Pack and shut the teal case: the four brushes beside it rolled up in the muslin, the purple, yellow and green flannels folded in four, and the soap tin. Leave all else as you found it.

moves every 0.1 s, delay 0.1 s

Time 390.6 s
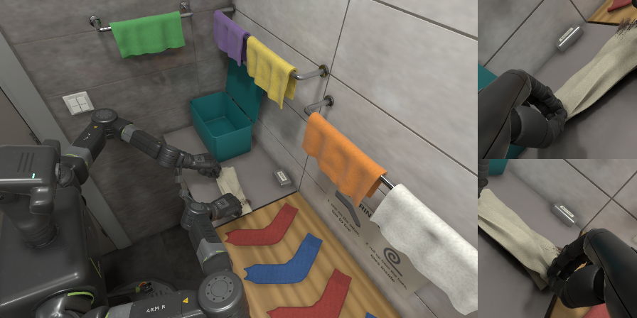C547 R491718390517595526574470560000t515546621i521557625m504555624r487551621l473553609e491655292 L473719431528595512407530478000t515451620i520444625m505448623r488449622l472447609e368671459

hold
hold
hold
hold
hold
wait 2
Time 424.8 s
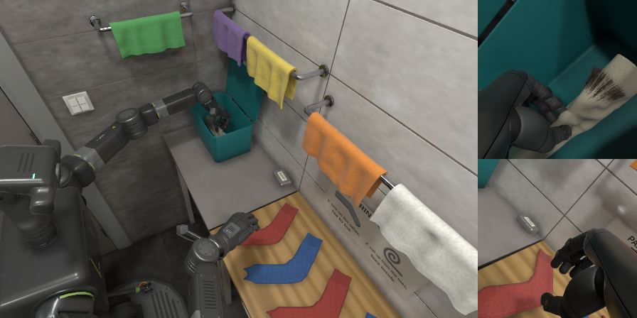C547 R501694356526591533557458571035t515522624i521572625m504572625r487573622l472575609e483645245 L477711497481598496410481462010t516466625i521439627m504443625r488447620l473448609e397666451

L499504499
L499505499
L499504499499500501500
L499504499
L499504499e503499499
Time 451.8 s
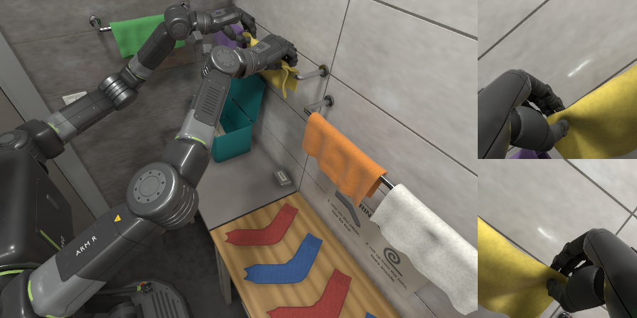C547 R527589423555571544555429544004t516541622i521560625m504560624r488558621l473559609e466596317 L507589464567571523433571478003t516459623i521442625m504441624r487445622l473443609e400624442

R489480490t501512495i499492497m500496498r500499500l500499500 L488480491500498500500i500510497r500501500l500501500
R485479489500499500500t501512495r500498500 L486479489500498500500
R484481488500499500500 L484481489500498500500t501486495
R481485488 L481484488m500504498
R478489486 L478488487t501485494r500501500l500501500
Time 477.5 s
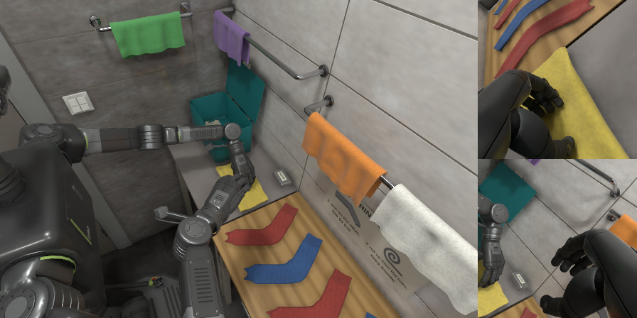C547 R493652360525582552536443574041t514519625i521575626m504575626r488576621l472578609e488618240 L500724426500600500456500590042t515482624i521425626m504425625r487424622l472423609e419664431

hold
Lt500501501i500500499
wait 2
L498502500t500499500m500501500r500505500l500504500
Lt500491499i500504500m500503500r500507500l500506500
Lt501483497i500508499m500505499
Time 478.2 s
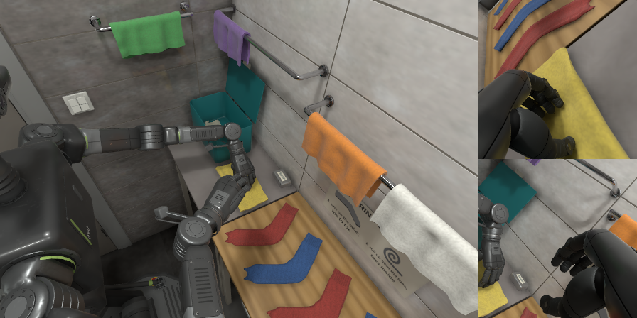C547 R494653360525582552536443574041t514519625i521575626m504575626r488576621l472578609e488618240 L500724426500600500456500590040t515481625i521426625m504426625r487428622l472426609e419664431

L498501501t502480495i500510498m500506498r500504500l500503500
Lt502483495i500510498m500507498r500504500l500504500
Lt501492498m500505499r500504500l500504500
L499501500t500494499i500506500m500504500r500504500l500504500
L499501500m500503500r500503500l500503500
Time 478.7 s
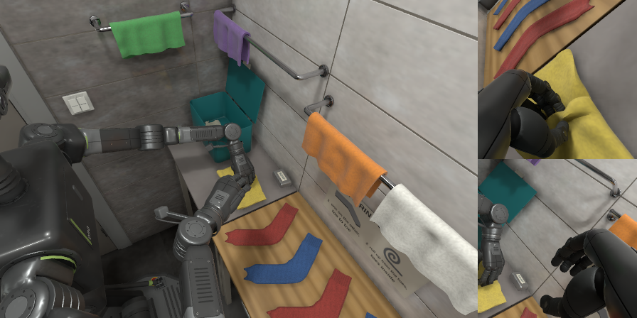C547 R494653360525582552536443574041t514519625i521575626m504575626r488576621l472578609e488618240 L500724426500600500456500590011t517461621i521436624m504434623r487435622l472433610e419665431

Lm500504500r500503500l500504500
L498502501t500500501m500503501r500503500l500504500
Lt500498500i500504499m500503500r500503500
Lr500503500l501502500
Lt500492497i499507498m500504499l501502500
Lt500491497
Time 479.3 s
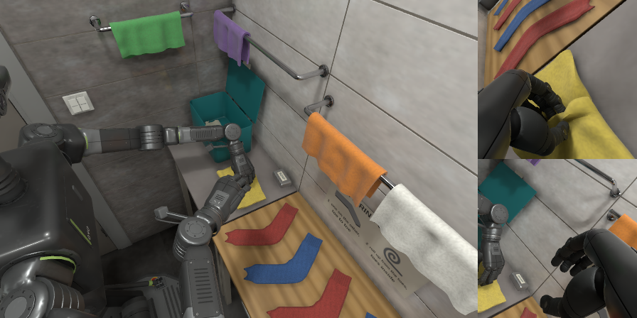C547 R494652360525582552536443574041t514519625i521575626m504575626r488576621l472578609e488618240 L500724426500600499456500590008t516461621i521439624m504438624r487440622l473439610e419665431

L498501501t500491497r500501500
Lt501490497i500507499m500504500r500501500
L498502501i500508498r500502500l500501500
Lm500505499
Lt501489496i500509498r500502500l500502500
hold
Lm500505499r500502500
L498502501t501488496i499509497l500501500
Ll500501500
Lt501487496m501505499r500502499l500502500
L498501502t501487495i500509497
Li500510497
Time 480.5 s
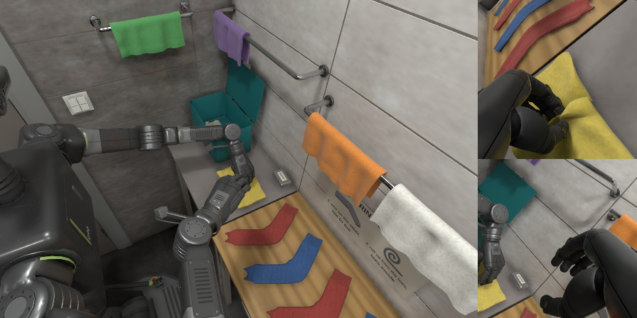C547 R493652360525582552536443574041t514519625i521575626m504575626r488576621l472578609e488618240 L500724426500600499456500590005t516460622i520440625m504440625r487444622l473443610e419664431

Lt501487495m500506498r500502500
L498502501
Lt501486495l500501500
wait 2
L498499501i499511496
L498495501
L499490501501500500500
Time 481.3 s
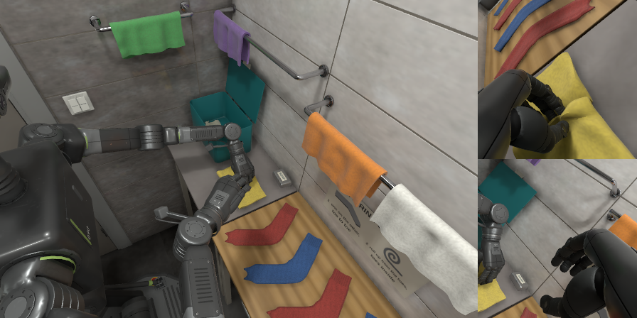C547 R494653360525582552536443574041t514519625i521575626m504575626r488576621l472578609e488618240 L500723426500600500456500590005t516461623i521441625m504441625r487445622l473444609e419664432

L499485500m500506498r500502500
L499482500t501485494
L499481500
L499480500l500501500
L499479500
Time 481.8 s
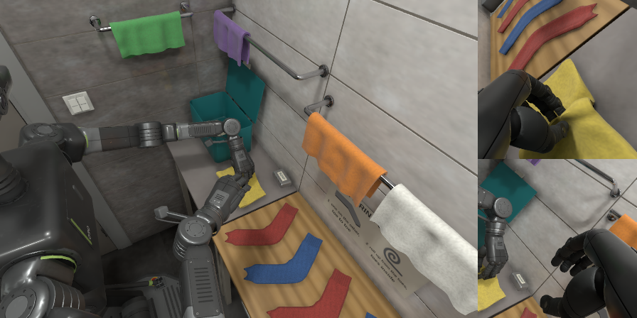C547 R493652360525582552536443574041t514519625i521575626m504575626r488576621l472578609e488618240 L500716426500600501456499590004t516461623i520441625m504442625r487447622l473444609e417663434

L499476500
L499473500
L498470500
L499469500
L499469499
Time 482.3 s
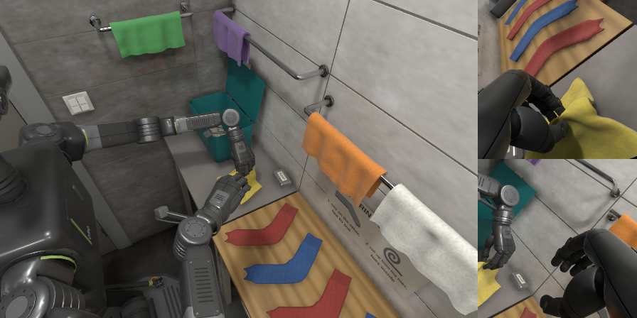C547 R494652360525582552536443574041t514519625i521575626m504575626r488576621l472578609e488618240 L500703427500600501456499590004t516461623i520441625m504442625r487447622l473445609e417659437

L499470499
L499470500
L499471500500498500500
L498474501500493500500
L497477502500488500500e489495510
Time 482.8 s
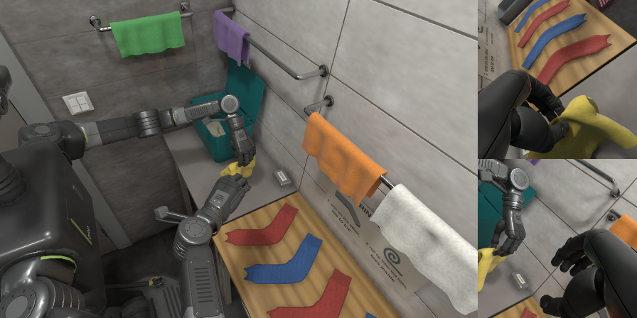C547 R494653360525582552536443574041t514519625i521575626m504575626r488576621l472578609e488618240 L500689426500600501454499589004t516461623i520441625m504442625r487447622l473445609e417654440

L496480503500485500500e486497511
L495482503500484500500e486498511
L496483503500483499500
L496483503500483499500
L496483503499483500500
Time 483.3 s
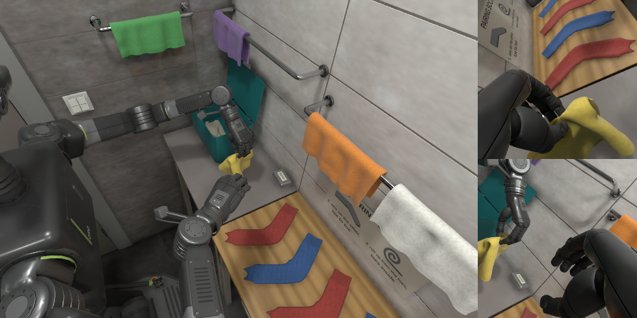C547 R493653360525582552536443574041t514519625i521575626m504575626r488576621l472578609e488618240 L498680428500600501432499573004t514461623i520441625m504442625r487447622l473445609e410653445

L497483503500484500500
L497485502500487500500
L498489502500490500500m501506498
L498494501
hold
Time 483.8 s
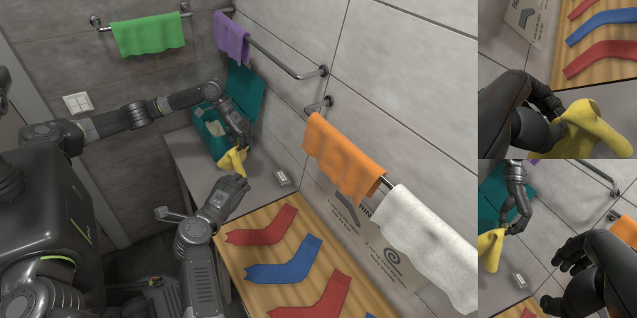C547 R493652360525582552536443574041t514519625i521575626m504575626r488576621l472578609e488618240 L497673429500600500417500556004t513461623i520441625m504442625r487447622l473445609e407652448

hold
hold
hold
hold
hold
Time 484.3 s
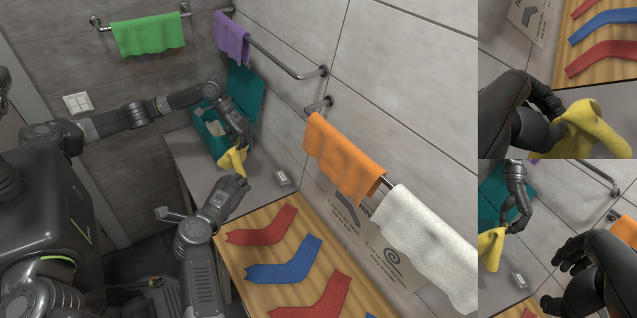C547 R493653360525582552536443574041t514519625i521575626m504575626r488576621l472578609e488618240 L497673429500600500417500556004t513461623i520441625m504442626r487447622l473445609e407652448

L495498501500496499500
L490497502500492499500
L485496503500488500500
L481494504500485500500
L479494505500483500500
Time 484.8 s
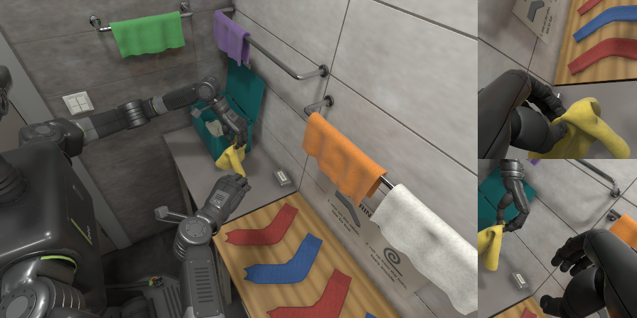C547 R493652360525582552536443574041t514519625i521575626m504575626r488576621l472578609e488618240 L493672430500600500411500545004t513461623i520442625m504442626r487447622l473445609e400653451

L479494505500483500500
L479495504500483500500i500511497
L479495504500483500500
L479495504500483500500t505484494r501501500
L479494505500483500500t505483494m500507497l500501500
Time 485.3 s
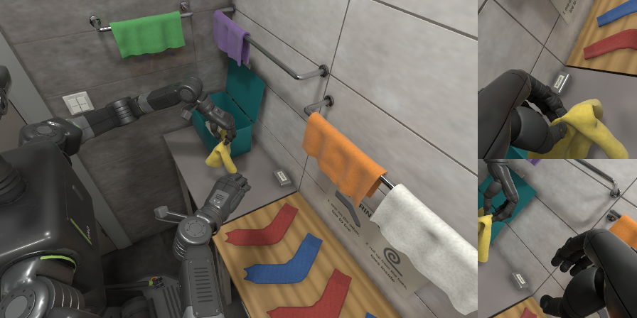C547 R493652360525582552536443574041t514519625i521575626m504575626r488576621l472578609e488618240 L483670433501600500401501516004t512461623i521443625m504442626r487447622l473445609e389653455

L479495507500482500500
L478496509500483500500i499510496r500501499
L477498512500483500500m500507497r500502499l500501500e477493506
L476498515500483500500
L476499516500483501500
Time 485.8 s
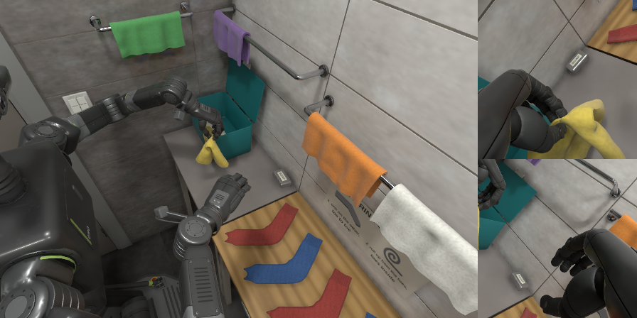C547 R493652360525582552536443574041t514519625i521575626m504575626r488576621l472578609e488618240 L472668438501600500401501486003t511461623i521443625m504442626r488448621l472446610e378651458

L476499516500483501500
L477499516500483500500
L479499517500483500500
L483500519500488500500
L488501521500493500500
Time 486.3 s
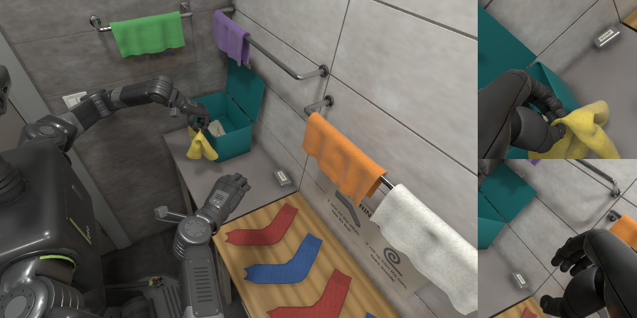C547 R493652360525582552536443574041t514519625i521575626m504575626r488576621l472578609e488618240 L461668447501600500409501458003t510461623i521444625m504442625r488449621l472447609e367648459

L491502522500496501500
L494502522500497501500t507483494
L498503522500497500500
L501504520500498500500
L506506517500500501500m501507497
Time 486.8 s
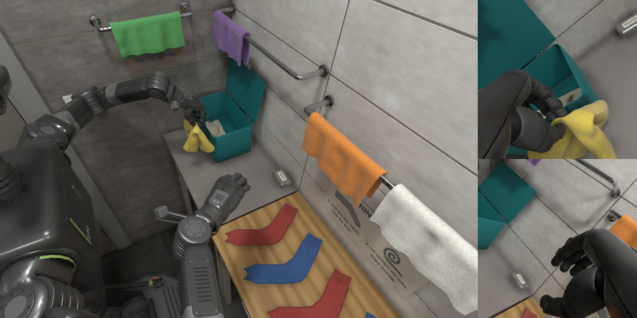C547 R493652360525582552536443574041t514519625i521575626m504575626r488576621l472578609e488618240 L458670458500600500413500452003t510461623i521444625m504442626r488449621l472447609e362646459

L511507514500501502500
L514508513500502502500
L515507512499502501500
L515507512499502501500
L515508512
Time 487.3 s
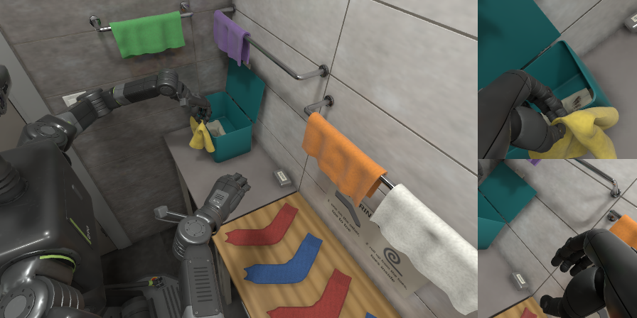C547 R493652360525582552536443574041t514519625i521575626m504575626r488576621l472578609e488618240 L464674466498600498411497454003t510461623i521444625m504442626r488449621l472447609e369649459

L515508511500501502500
L513508510500501502500
L512510509500501502500
L511511508499500501500
L511511508499500501500
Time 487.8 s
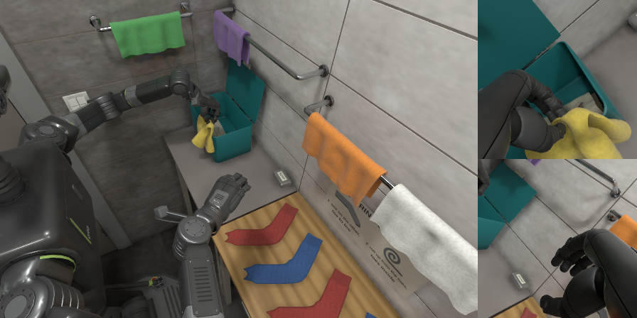C547 R493652360525582552536443574041t514519625i521575626m504575626r488576621l472578609e488618240 L471680471494600497411494456003t510461623i521444625m504442626r488449621l472447609e377652457

L511511507500500501500
L511511507500500501500
L510511507500500501500
L508509506500500501500
L505506504500500501500
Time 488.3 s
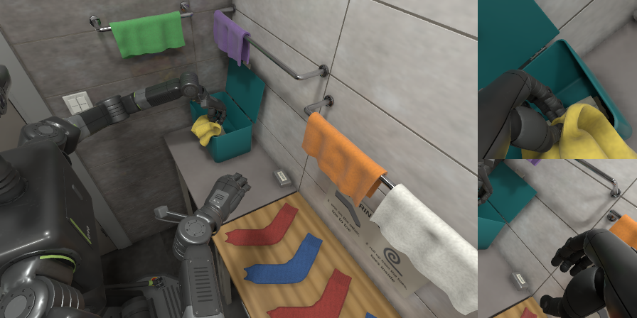C547 R493653360525582552536443574041t514519625i521575626m504575626r488576621l472578609e488618240 L477686475492600496411491456003t510461623i521444625m504442626r488449621l472447609e384653456

L503502501
hold
hold
L499499500
hold
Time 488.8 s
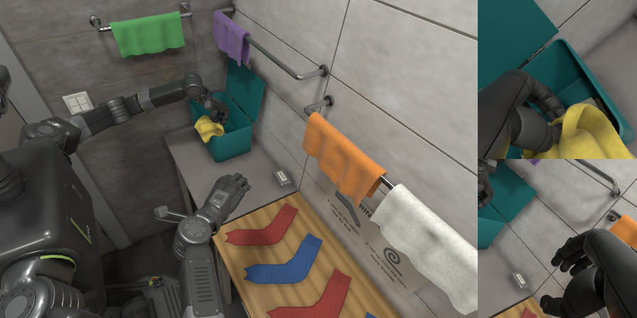C547 R493652360525582552536443574041t514519625i521575626m504575626r488576621l472578609e488618240 L478687476491600496411490456003t510461623i521444625m505442626r488449621l472447609e385654455

hold
hold
hold
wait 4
L500501500
L501503500
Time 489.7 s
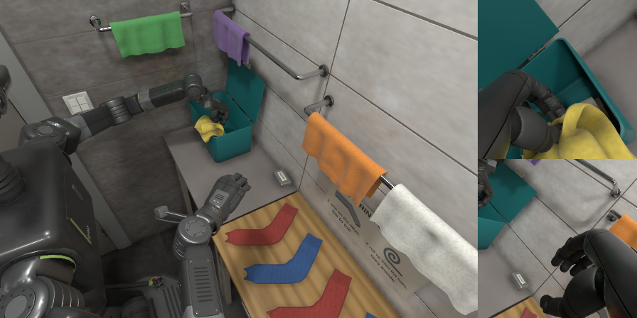C547 R493652360525582552536443574041t514519625i521575626m504575626r488576621l472578609e488618240 L478687476491600496411490456003t510461623i521444625m505442626r488449621l472447609e385654455

L502504501
L502504501
L502503501
L502504501
L502504501
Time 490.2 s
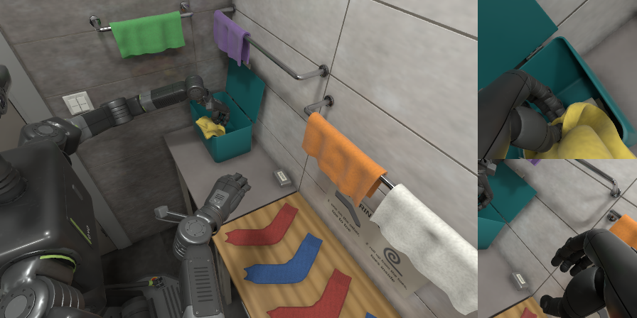C547 R493653360525582552536443574041t514519625i521575626m504575626r488576621l472578609e488618240 L479690477491600496411490456003t510461623i521444625m505442626r488449621l472447609e386654455

L502504501
L502503501
L502503501499500500500
L502503501
L502503502
